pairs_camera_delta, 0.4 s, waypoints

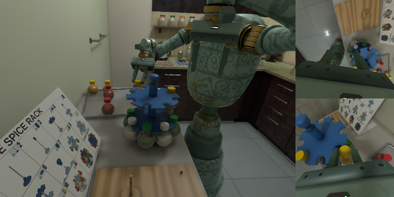R -45 -87 818, -23 90 -38, -96 -15 22, 35. L 163 -81 471, -5 90 43, -93 -20 31, 60. Base. Camera 510, 4 -90 -42

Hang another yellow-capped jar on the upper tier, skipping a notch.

R: position x=+17 y=+15 z=-25 rotation rx=+0.0 ry=+0.0 rz=+0.1 grip=-10 | L: position x=+0 y=+0 z=+0 | base forward=+0 left=+0 turn_left=+0.0
